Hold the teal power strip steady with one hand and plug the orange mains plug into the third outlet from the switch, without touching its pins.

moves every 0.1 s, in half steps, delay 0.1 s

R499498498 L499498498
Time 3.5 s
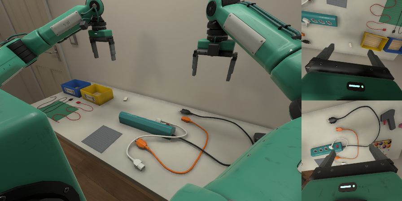C530 R553552377500600500584500446110e572536294 L439545433499600500415499553110e360529406

L503502491502498499500
L509510482503492501494e499486498
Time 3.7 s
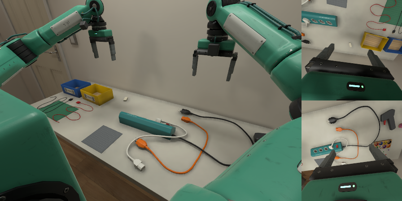C530 R553552377500600500584500446110e572536294 L439545433499600500415499553110e360529406

L519524467504484501500e494472495
R501498496 L532536448508476500495e494464494
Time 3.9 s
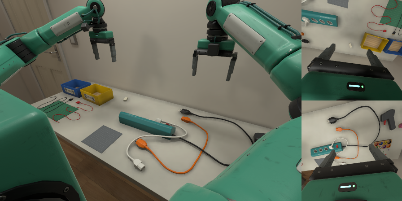C530 R553552377500600500584500446110e572536294 L441547431499600501413498550104e359528405

L539546436511472501500e505472496
L543550430511468501495
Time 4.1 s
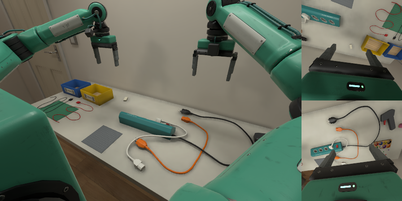C530 R553552377500600500584500447110e572536294 L444552425498600505409496541099e358524405

L544554427511468501500
L542554428511468501495
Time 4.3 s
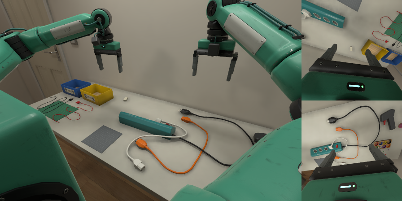C530 R553552377500600500584500447110e572536294 L449558418497600509405494529094e360523405

L541554429513468500500
L541552429513466500495
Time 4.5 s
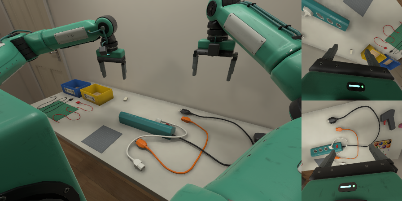C530 R553552377500600500585500447110e572536294 L454564410495599513402493517089e364524406

L541552431511466501500
L543552430511468501495
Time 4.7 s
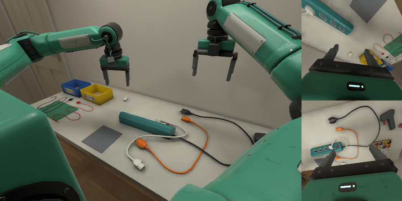C530 R553552377500600500585500447110e572536294 L459570403493598517400492504084e370525407

L542552428511468501500e576510503
L541552429510468499495e579506498
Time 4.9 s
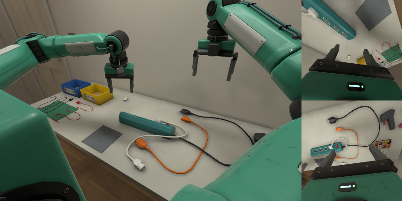C530 R553552377500600500584500447110e572536294 L464576396490597521401491492079e377526407

L539552429512468498500e582508495
L539552429513468500495e592488486
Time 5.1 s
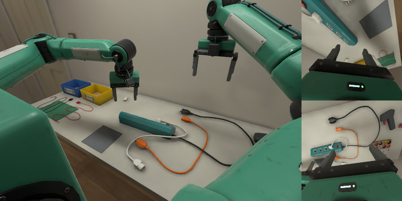C530 R553552377500600500584500447110e572536294 L468582388487596523402492480074e386527407

R497498499 L541552429511466501500e595492483
L541552431511466501495e597514480
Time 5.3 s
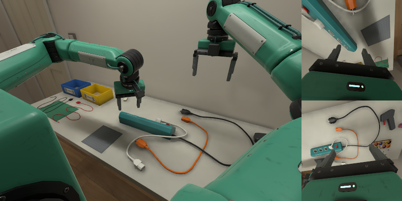C530 R553552377500600500585500447110e572536294 L473587381484595527406493467069e396526406

L539552429511468501500e595526476
L541552429511468501496e602508464
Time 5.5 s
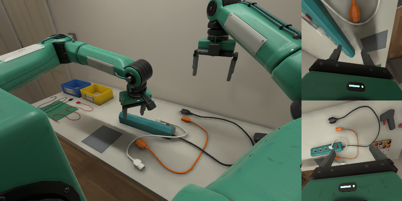C530 R553552377500600500584500447110e572536294 L477593373480594528411494456064e406527404

L539550429511468501500e596496459
L535548432513468500500e591508457
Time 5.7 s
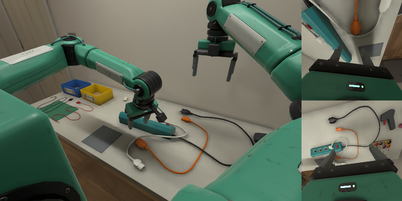C530 R553552377500600500585500447110e572536294 L482599366476592529417496445060e417528400

L529540445510476499500e569524466
L520526462506484498500
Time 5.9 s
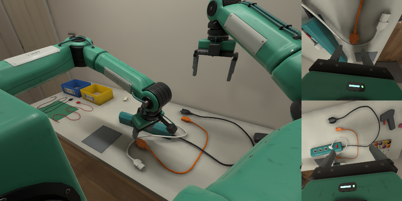C530 R553552377500600500584500447110e572536294 L486604359472591531424498436060e428528396

L509512481502490499500
L500504494500496500497
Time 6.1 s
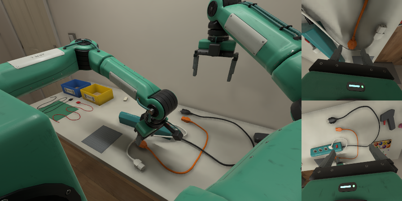C530 R553552377500600500584500447110e572536294 L488607355471590531427500432060e433531393

L497500499499500498497
hold
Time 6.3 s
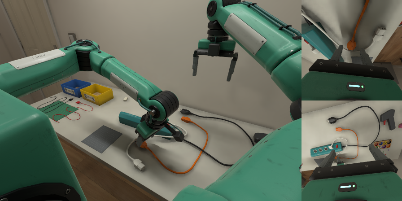C530 R553552377500600500585500447110e572536294 L488607355470590531428500431057e434531392

hold
hold
hold
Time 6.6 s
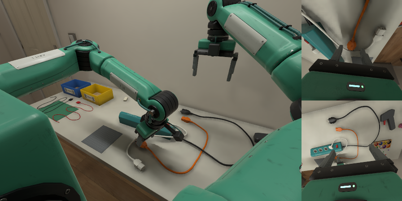C530 R553552377500600500584500447110e572536294 L488607355471591531427500431057e434531392

hold
L496498499
L496496499
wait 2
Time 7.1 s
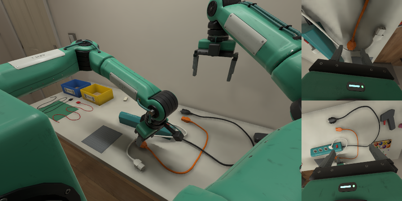C530 R553552377500600500584500447110e572536294 L488607355471591531427500431057e434531393

hold
L496504501
L492510502500500500496
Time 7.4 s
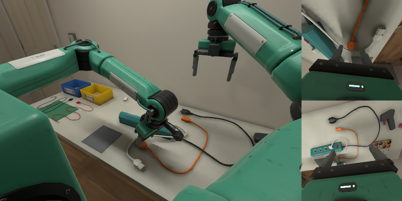C530 R553552377500600500584500447110e572536294 L488607355471591531427500431057e434531393

L489520505
L486530509500498500496
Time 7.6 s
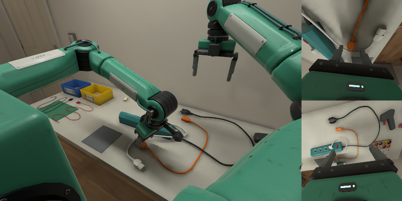C530 R553552377500600500584500447110e572536294 L488608355471591531427500431053e433532393

L487534511
L487532511
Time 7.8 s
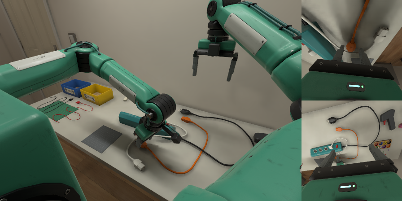C530 R553552377500600500585500447110e572536294 L486611356471591530428500431049e432534393

L490524507
L493516504
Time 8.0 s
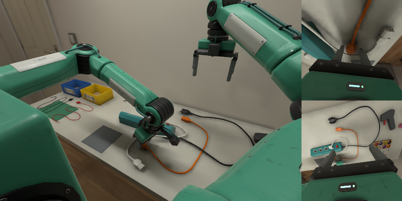C530 R553552377500600500585500447110e572536294 L485615358470591530428500431049e432535394

L496506501
hold
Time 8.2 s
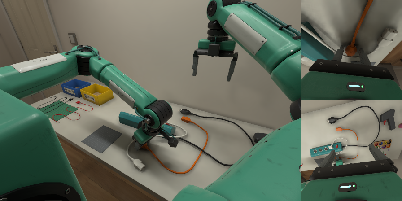C530 R553552377500600500584500447110e572536294 L485617358470591530428500431049e431537394

L497498499500500500460
L497498499500500500460
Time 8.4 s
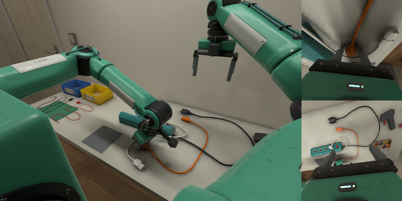C530 R553552377500600500584500447110e572536294 L485617358470591530428500431049e431537394

L497498499500500500460
L497498499500500500490
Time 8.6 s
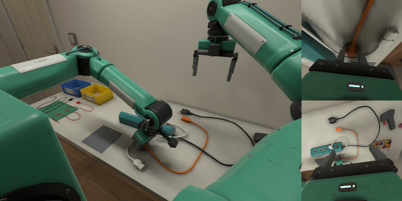C530 R553552377500600500584500447110e572536294 L485617358470591530428500431035e431537394

L497498499500500500490
L498498501500500500490
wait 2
